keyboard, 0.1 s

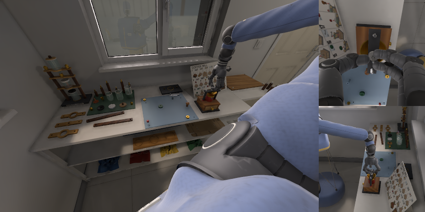R 413 442 711, -1 100 0, 17 0 -99, 7, tips 0 -17 158, 15 12 160, -15 13 160. Base. Camera 628, 0 66 75, 100 0 0

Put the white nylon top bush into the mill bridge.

> f2 x1
